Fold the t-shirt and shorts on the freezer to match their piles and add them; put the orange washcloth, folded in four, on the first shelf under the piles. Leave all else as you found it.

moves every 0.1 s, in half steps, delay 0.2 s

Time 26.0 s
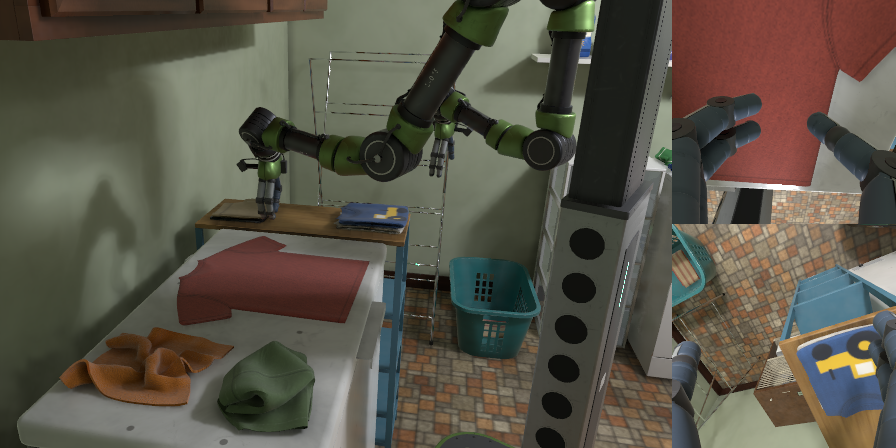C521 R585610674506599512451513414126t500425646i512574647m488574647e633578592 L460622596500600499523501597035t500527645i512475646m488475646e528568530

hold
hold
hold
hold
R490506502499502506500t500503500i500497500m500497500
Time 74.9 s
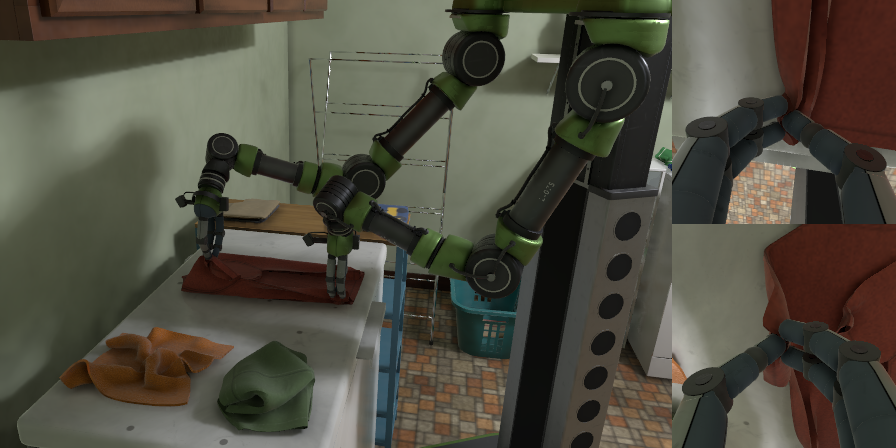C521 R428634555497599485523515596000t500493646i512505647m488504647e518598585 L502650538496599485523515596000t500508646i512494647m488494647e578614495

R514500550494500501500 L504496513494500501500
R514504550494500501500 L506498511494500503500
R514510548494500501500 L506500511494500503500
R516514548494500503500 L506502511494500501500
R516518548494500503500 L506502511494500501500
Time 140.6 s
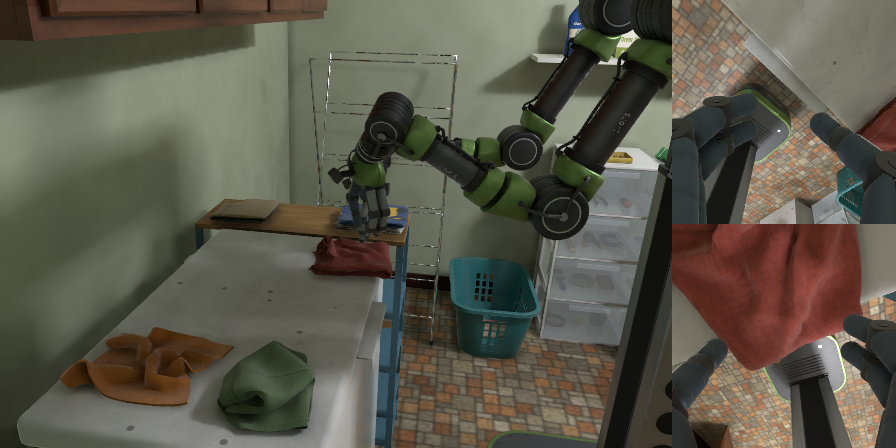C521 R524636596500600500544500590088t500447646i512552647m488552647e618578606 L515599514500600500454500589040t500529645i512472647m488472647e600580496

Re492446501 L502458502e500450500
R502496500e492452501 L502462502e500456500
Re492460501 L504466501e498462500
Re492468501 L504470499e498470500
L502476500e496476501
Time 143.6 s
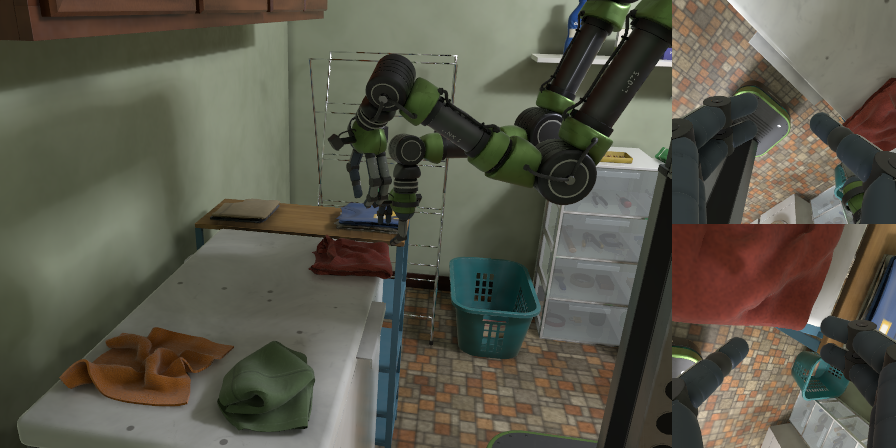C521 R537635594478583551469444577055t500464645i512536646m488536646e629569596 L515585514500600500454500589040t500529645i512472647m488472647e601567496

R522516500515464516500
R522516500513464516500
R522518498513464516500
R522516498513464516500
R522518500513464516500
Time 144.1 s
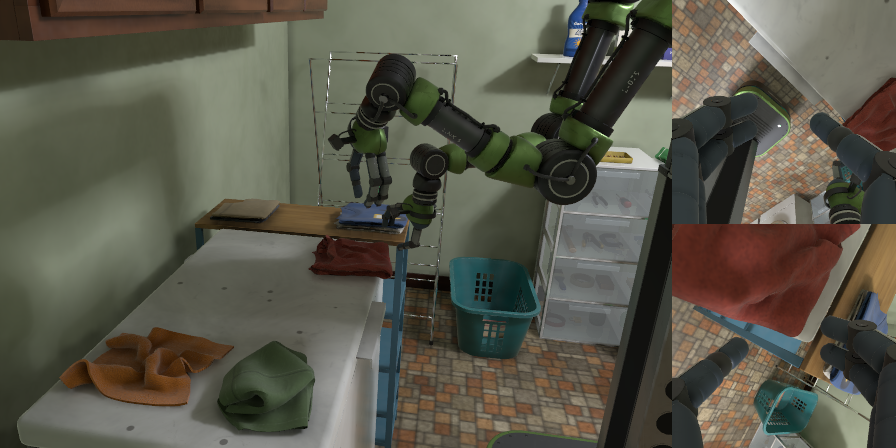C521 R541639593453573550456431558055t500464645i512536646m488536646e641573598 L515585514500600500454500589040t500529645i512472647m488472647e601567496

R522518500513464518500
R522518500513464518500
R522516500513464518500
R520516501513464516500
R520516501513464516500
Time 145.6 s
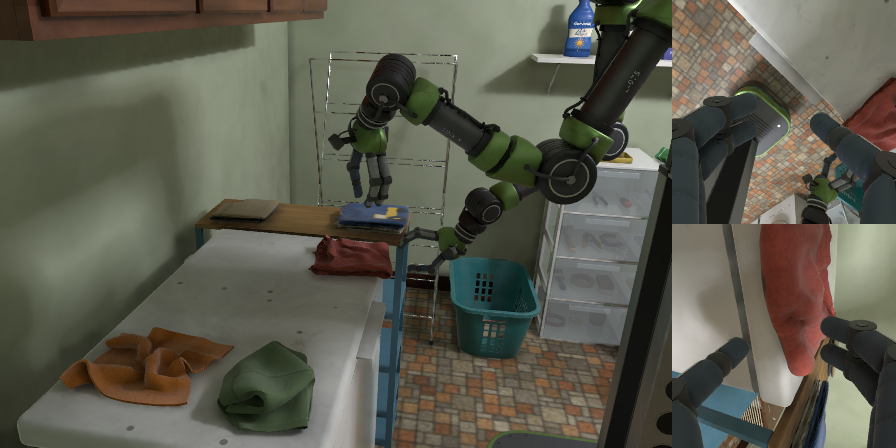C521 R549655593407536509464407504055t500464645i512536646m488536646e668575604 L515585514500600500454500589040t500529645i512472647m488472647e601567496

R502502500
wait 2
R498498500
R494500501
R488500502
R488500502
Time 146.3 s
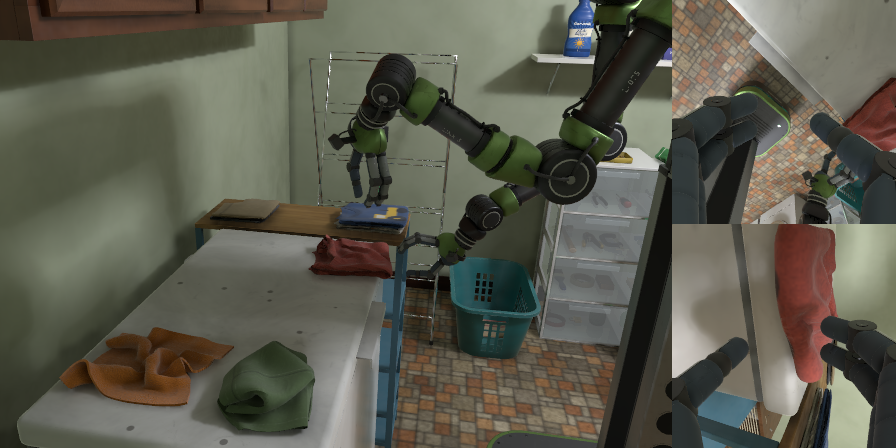C521 R549657593406535507466406503055t500464645i512536646m488536646e667575604 L515585514500600500454500589040t500529645i512472647m488472647e601567496

R488500502
R488500502
R488500500
R486500500
R488500500
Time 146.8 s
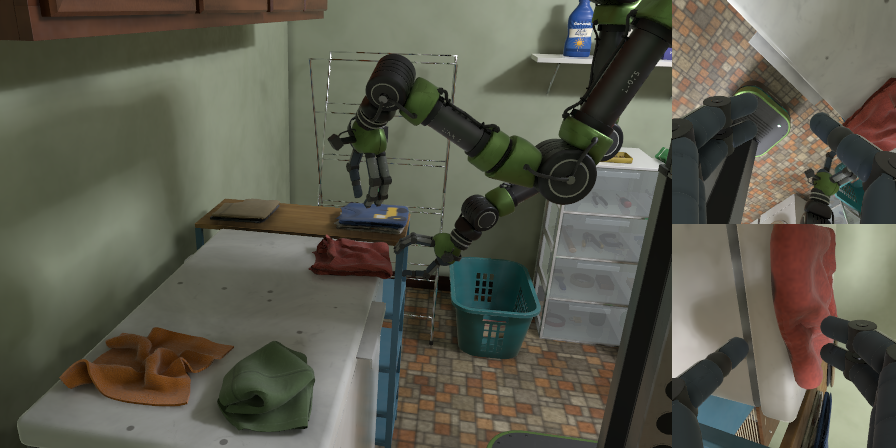C521 R546657593406535507466406503055t500464645i512536646m488536646e664575603 L515585514500600500454500589040t500529645i512472647m488472647e601567496

R488500502
R488500502
R488500502
R488500502
R488500502502500500500
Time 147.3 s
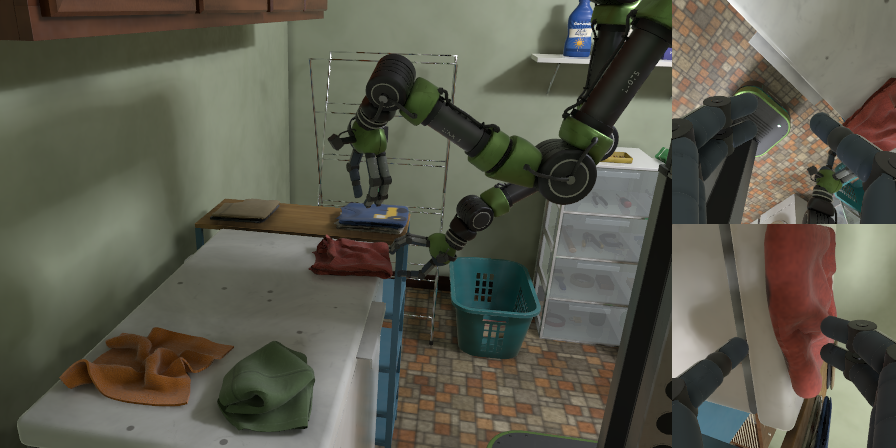C521 R542657594406534507466406503055t500464645i512536646m488536646e661575603 L515585514500600500454500589040t500529645i512472647m488472647e601567496

R488500502
R488498500
R488500500
R488500500
R488500502
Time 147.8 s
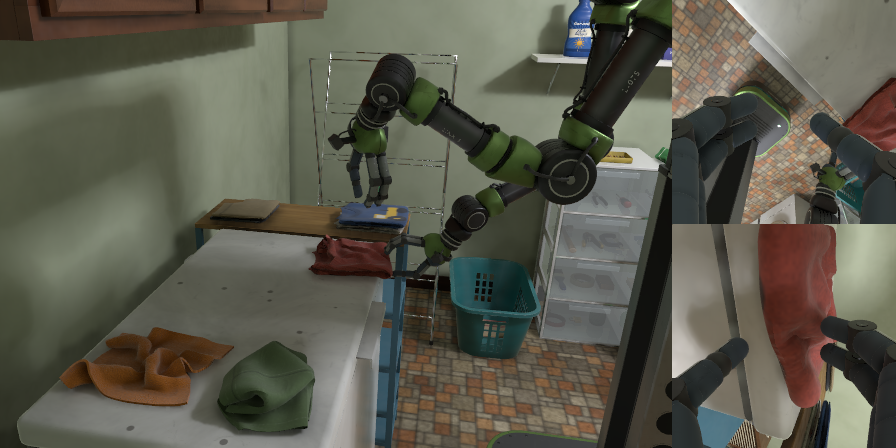C521 R539657594406535507466406502055t500464645i512536646m488536646e657575602 L515585514500600500454500589040t500529645i512472647m488472647e601567496

R488500502
R486500502
R486500502
R488498502
R488498502
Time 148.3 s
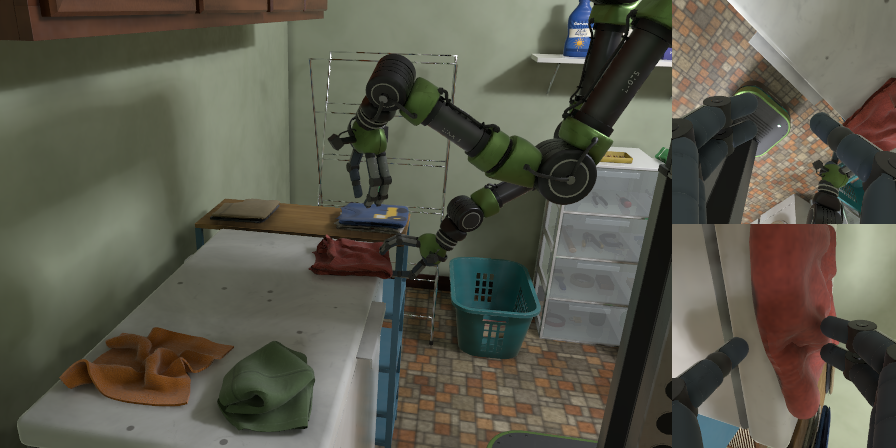C521 R537658594406535507465406502055t500464645i512536646m488536646e654575602 L515585514500600500454500589040t500529645i512472647m488472647e601567496

R488500502
R488500500
R492500501
hold
hold
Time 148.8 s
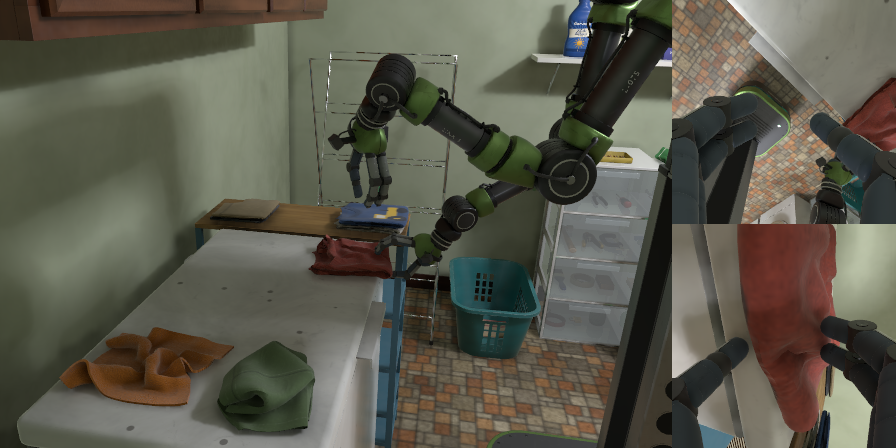C521 R533658594406535507466406502055t500464645i512536646m488536646e651574601 L515585514500600500454500589040t500529645i512472647m488472647e601567496

R502498500
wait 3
R502498500
hold
hold
R502498500t500505500i500495500m500495500
hold
Rt500505500i500495500m500495500
Rt500505500i500495500m500495500
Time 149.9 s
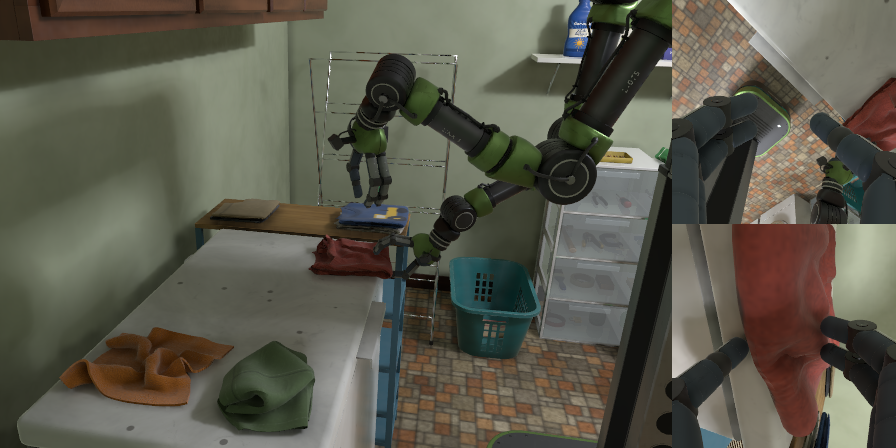C521 R533658594406535507465406502051t500466645i512534646m488534647e651574601 L515585514500600500454500589040t500529645i512472647m488472647e601567496

Rt500505500i500495500m500495500
Rt500505500i500495500m500495500
Rt500505500i500495500m500495500
Rt500505500i500495500m500495500
Rt500505500i500495500m500495500
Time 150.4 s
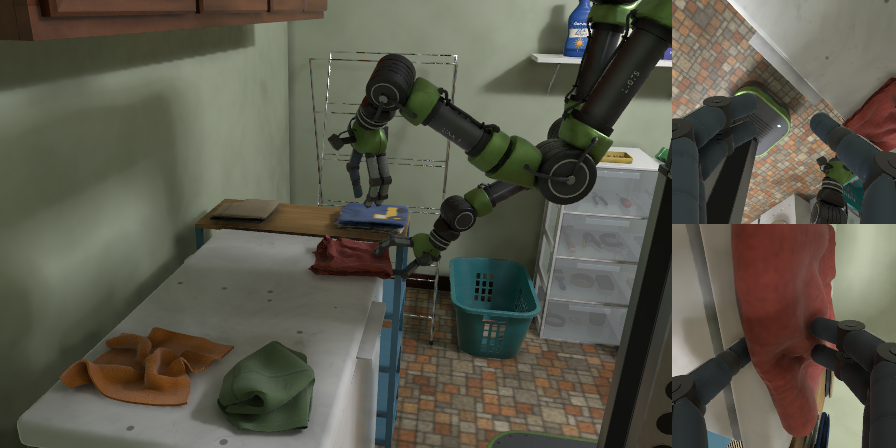C521 R533658594407535507465406502037t500473645i512527646m488527647e651574601 L515585514500600500454500589040t500529645i512472647m488472647e601567496

Rt500505500i500495500m500495500
Rt500505500i500495500m500495500
Rt500506500i500495500m500495500
Rt500506499i500495500m500495500
Rt500507499i500495500m500495500
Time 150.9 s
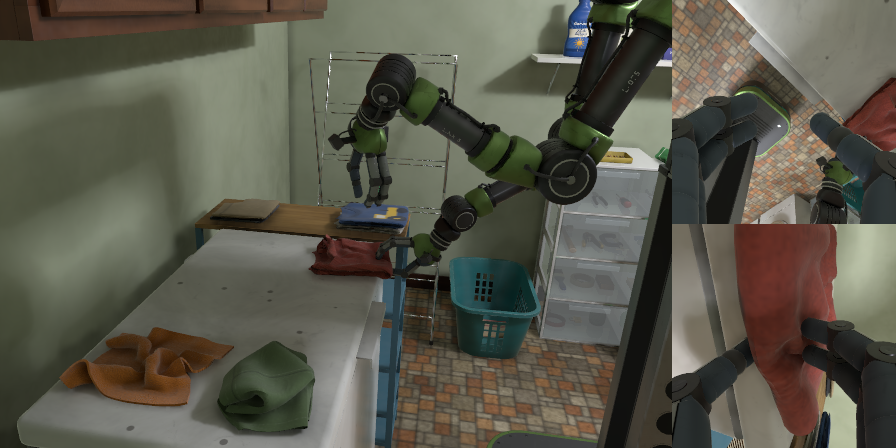C521 R534658594407535507465406502027t500476646i512520647m488520647e651575601 L515585514500600500454500589040t500529645i512472647m488472647e601567496

Rt500507499i500495500m500495500
Ri500495500m500495500
Rt500507499i500495500m500495500
Ri500495500m500494500
Rt500507499i500494500m500494500
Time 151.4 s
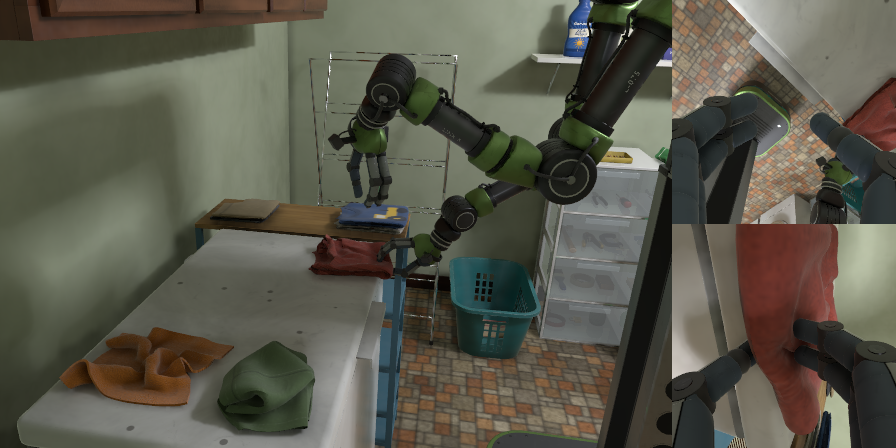C521 R534658594407535507465406502016t500479646i512513647m488513647e651575601 L515585514500600500454500589040t500529645i512472647m488472647e601567496

Rt500507499i500494499m500494499
Ri500494499m500494499
Rt500508499i500494499m500494499
Ri500494500m500494500
Ri500494500m500494500
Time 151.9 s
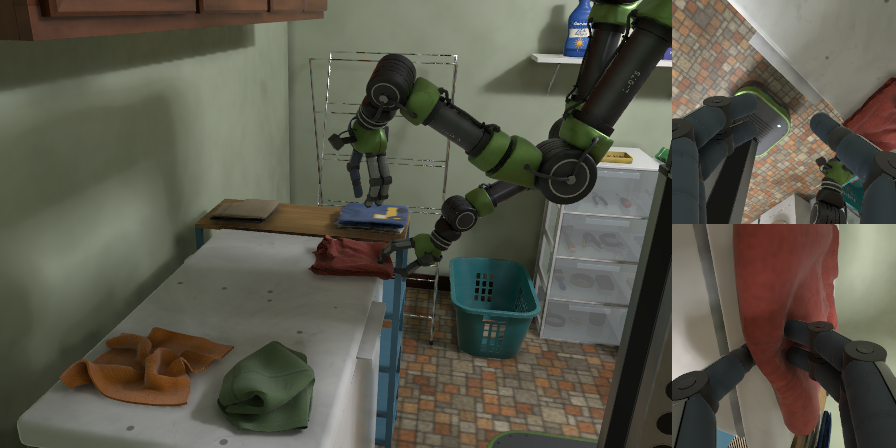C521 R534658594407536507465407502009t500481647i512507648m488507648e651575601 L515585514500600500454500589040t500529645i512472647m488472647e601567496

Rt500509498i500493499m500493499
Rt500510498
Ri500496498m500495498
hold
Rt500510498
hold
Rt500510498
Rt500511498
hold
Rt500512498
Rt500513497
Rt500513497
Rt500514497
Rt500513497
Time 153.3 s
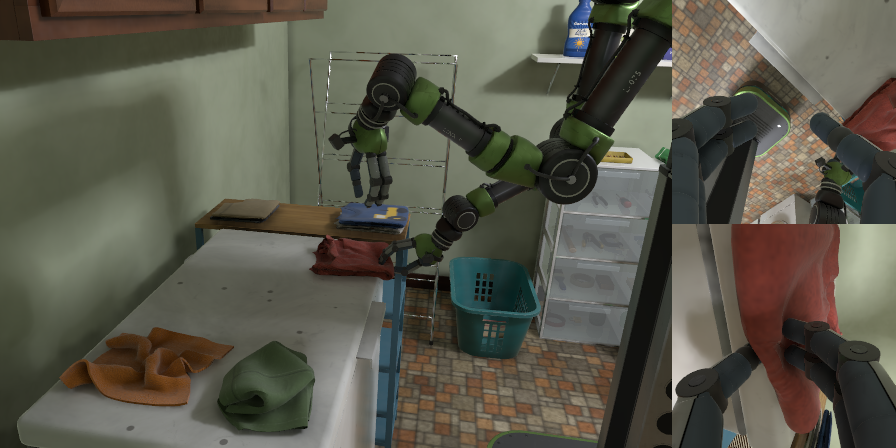C521 R535658594407536507464407502005t500485649i512507649m488507649e652575602 L515585514500600500454500589040t500529645i512472647m488472647e601567496

Rt500516493i500490496m500489495
Rt500522489i500485493m500483492
Rt500527486i500481491m500479490
hold
Rt500524488
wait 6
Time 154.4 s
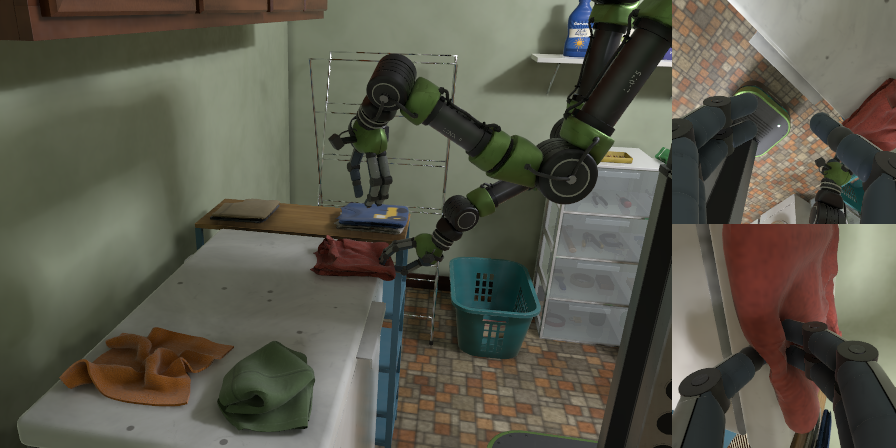C521 R535658594407536507464407502000t500488647i512505648m488506649e652575602 L515585514500600500454500589040t500529645i512472647m488472647e601567496

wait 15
R494488501
R500476498
R498460498500500500500m500481491
R496446501499502496500
R496438503499504494500
R494434501499504492500t500520490i500485493m500485492
R488434502499504494500t500515494i500489496m500489495
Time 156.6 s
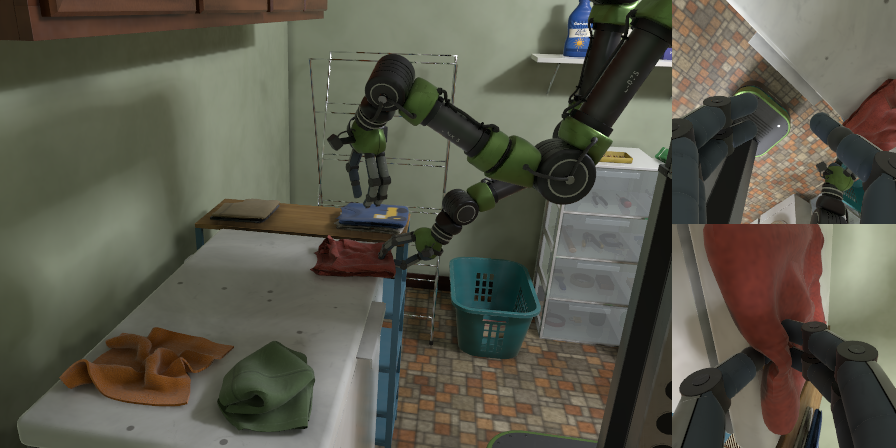C521 R534651594407537508463407503000t500490647i512505648m488504648e656575602 L514586514500600500454500589040t500529645i512472647m488472647e601567496

R486434502499504492500t500513495i500491496m500490496
R483436505499506494500
R478436504499506496500
R476436504499508496500
R476436504499508496500
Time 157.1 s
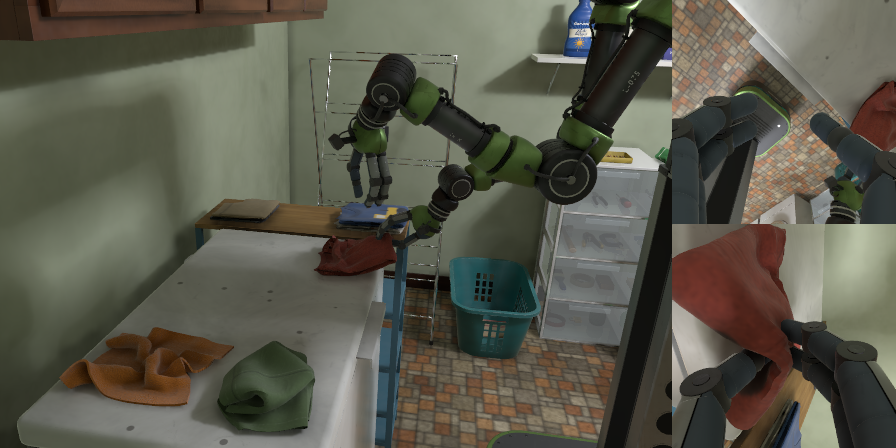C521 R531637594410542511458409505000t500489647i512505648m488504648e656575602 L515585514500600500454500589040t500529645i512472647m488472647e601567496

R479436505499508496500
R481438505499506496500
R481438505499506496500
R478436504499508496500t500515494i500490496m500489495
R480436503499512496500t500516493i500488495m500488494
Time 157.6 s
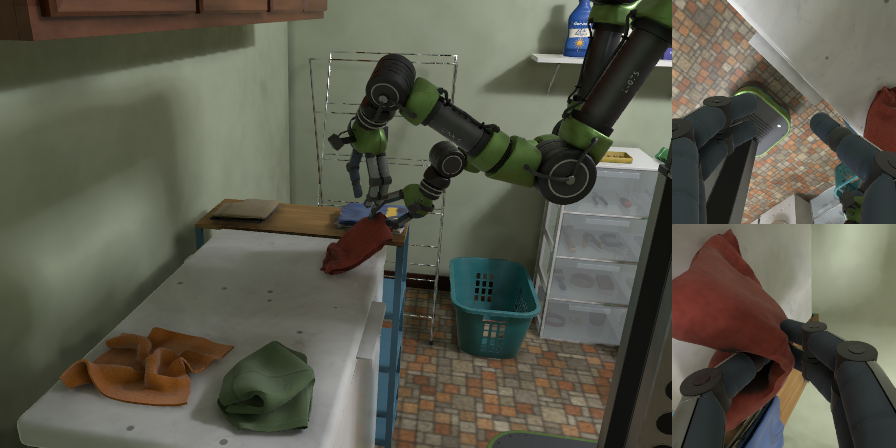C521 R526624596412545515456411508000t500489647i512505648m488504648e652575602 L515585514500600500454500589040t500529645i512472647m488472647e601567496

R482436503499516496500t500518492i500487494m500486493
R484434503499518496500t500519491i500486493m500485493
R486434502499520494500t500521490i500484492m500484492
R486432500497520494500t500523488i500483491m500483491
R486436500497518494500
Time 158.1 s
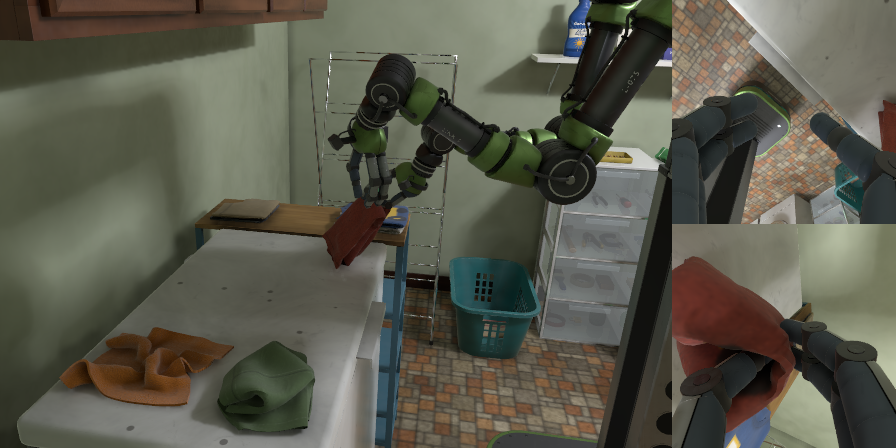C521 R522610596416548524454412513000t500490647i512505648m488504648e645574600 L515585514500600500454500589040t500529645i512472647m488472647e601567496

R488444502497516496500i500483492
R490458502499512496500t500522489
R496474503500508498500
hold
hold
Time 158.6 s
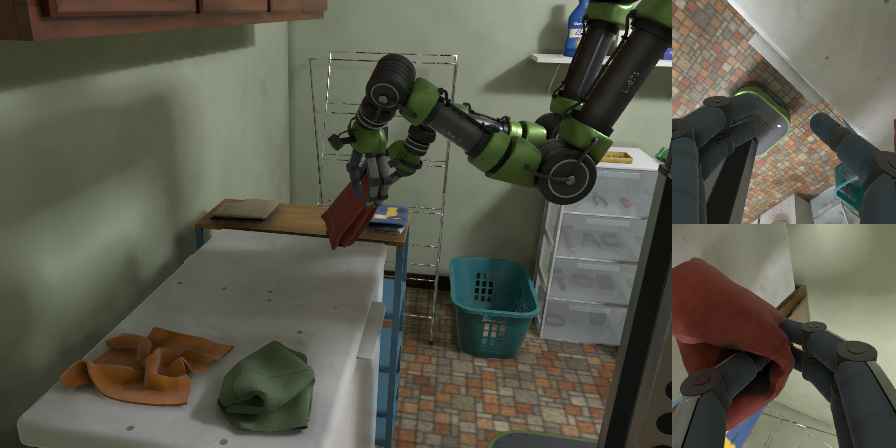C521 R519599597421552533452414520000t500490647i512505648m488504648e637572598 L515585514500600500454500589040t500529645i512472647m488472647e601567496

hold
hold
hold
hold
hold
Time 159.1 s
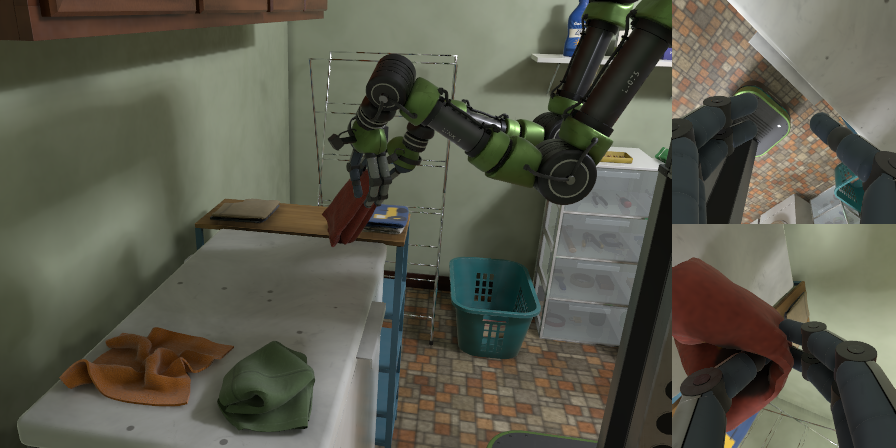C521 R519598597421552534453414520000t500490647i512505648m488504648e637572598 L515585514500600500454500589040t500529645i512472647m488472647e601567496

hold
hold
hold
hold
hold
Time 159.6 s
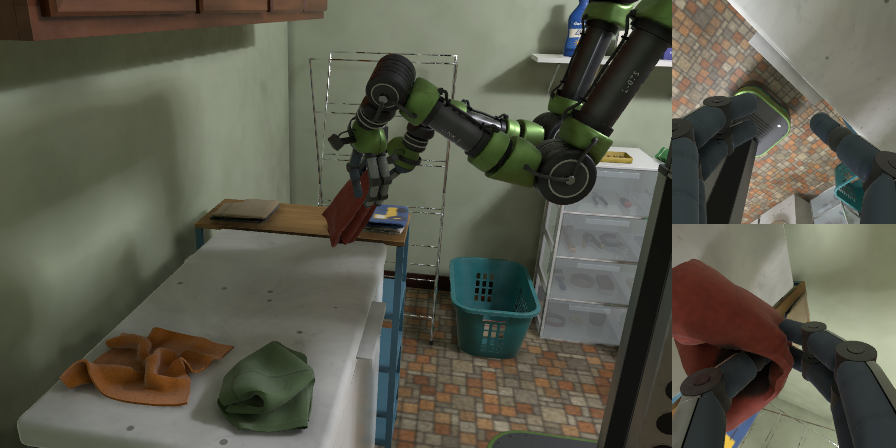C521 R518598597421552534453414520000t500490647i512505648m488504648e637572598 L515585514500600500454500589040t500529645i512472647m488472647e601567496

hold
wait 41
R502498500500506498500
R500496502497514496500
R496494503495522495500
R494492503493530493500
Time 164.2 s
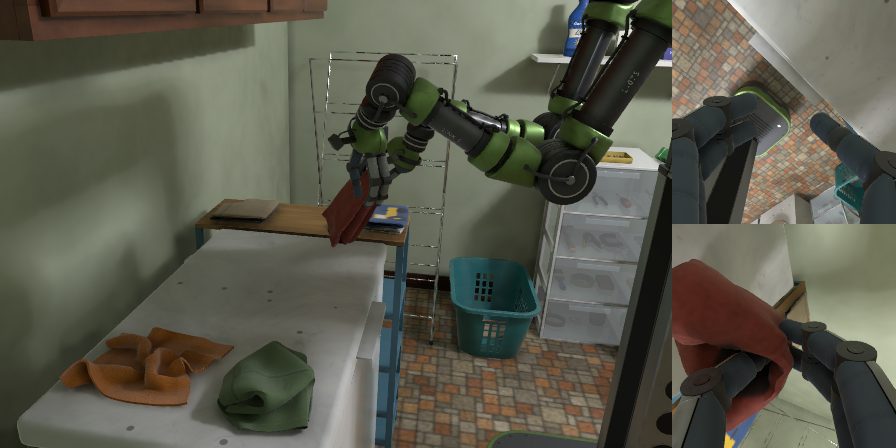C521 R519598597423553536452415522000t500490647i512504648m488504648e636572598 L515585514500600500454500589040t500529645i512472647m488472647e601567496

R494492503492534491500
R494492503492536491500
R495494505492534491500
R495494505492534491500
R495492507492536491500
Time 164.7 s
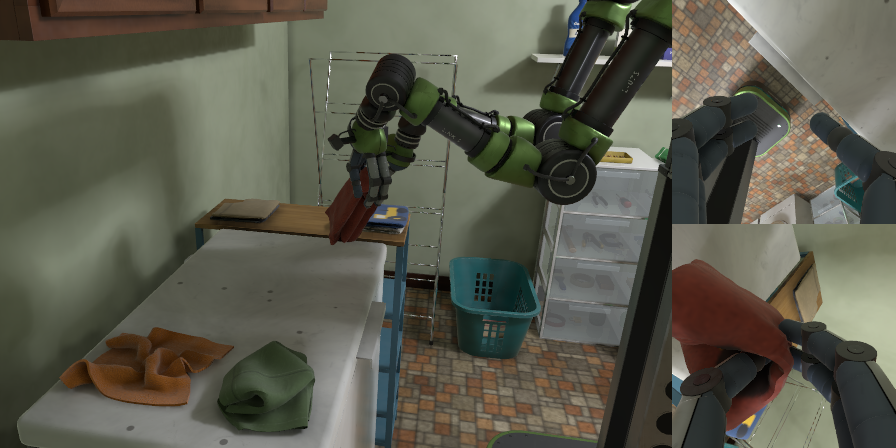C521 R517597598437559550455419538000t500490647i512504648m488504648e627568595 L514585514500600500454500589040t500529645i512472647m488472647e601567496

R495492507492536491500
R495492507492536491500
R495494507491534491500
R495494509489534492500
R496494511487534494500
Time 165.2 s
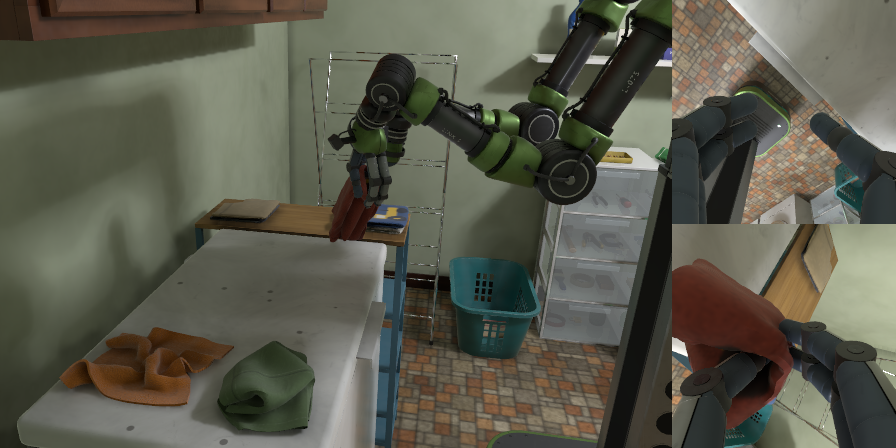C521 R516596599454565560461424552000t500490647i512504648m488503648e617563593 L515585514500600500454500589040t500529645i512472647m488472647e601567496

R496494513485534494500t500517492i500488494m500487494
R498494512485534496500t500513495i500491496m500490496
R496492515485534496500
R498494512485534496500
R496492513485534496500
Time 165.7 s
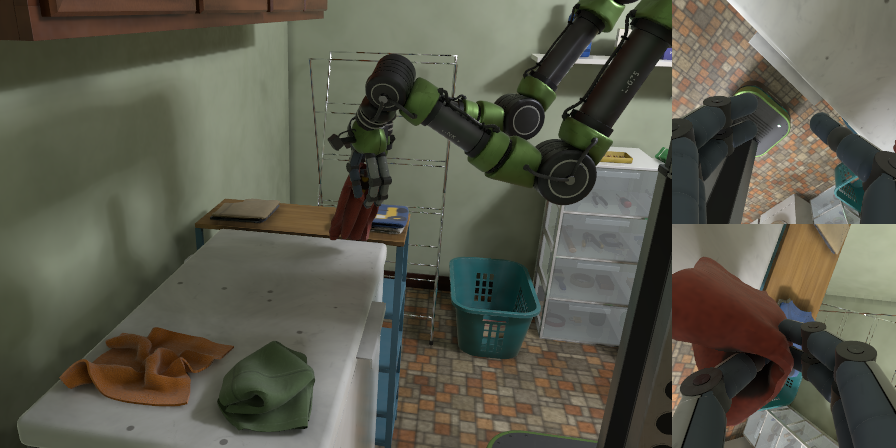C521 R515595602475574563475433570000t500489647i512504648m488504648e608559594 L515585514500600500454500589040t500529645i512472647m488472647e601567496

R498494514485534496500
R496494515485534496500
R496494515485534496500
R497494517482532499500
R497494517480530503500
